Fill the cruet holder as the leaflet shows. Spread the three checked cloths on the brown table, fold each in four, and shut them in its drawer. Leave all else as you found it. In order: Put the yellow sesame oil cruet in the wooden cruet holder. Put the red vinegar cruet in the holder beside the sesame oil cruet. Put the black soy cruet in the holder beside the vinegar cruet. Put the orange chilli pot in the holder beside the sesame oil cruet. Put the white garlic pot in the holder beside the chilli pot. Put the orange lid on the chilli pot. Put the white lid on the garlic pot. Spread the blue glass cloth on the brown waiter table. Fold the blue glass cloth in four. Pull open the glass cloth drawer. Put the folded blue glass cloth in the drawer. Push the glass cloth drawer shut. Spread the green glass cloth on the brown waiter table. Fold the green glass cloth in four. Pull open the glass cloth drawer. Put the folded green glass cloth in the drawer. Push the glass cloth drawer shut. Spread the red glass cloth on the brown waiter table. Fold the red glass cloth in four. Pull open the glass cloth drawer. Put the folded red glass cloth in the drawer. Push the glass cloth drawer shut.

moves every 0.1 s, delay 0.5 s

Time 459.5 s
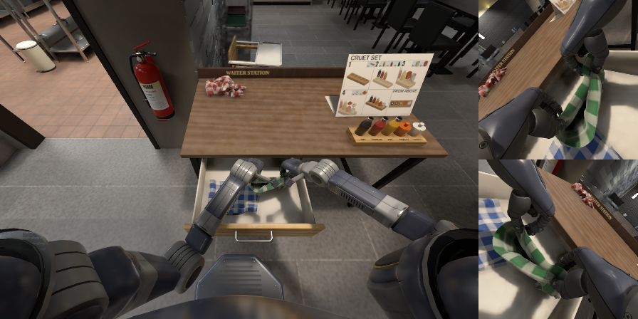C553 R548667351500600501460500592001t517539624i524557625m507554625r490543556l478542551e607597268 L514667351500600501458500409000t514460624i522445624m505448624r490457556l478458551e458627265 E500554

R502512485 L502512485
R502512485 L501512485
R501512485 L501512485
R501512485 L502512485
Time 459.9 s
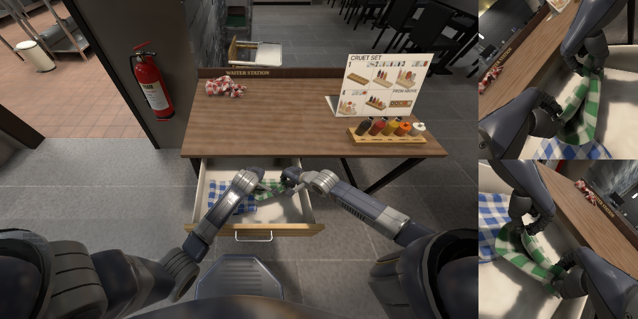C553 R549672345500600501460499592001t517539624i524557625m507554625r490543556l478542551e607599262 L515672346500600501458500409000t514460624i522445624m505448624r490457556l478458551e455628261 E500554

R502513485 L502513485
R502513486 L501513486
R501514487 L501514487
R500514487 L501514488
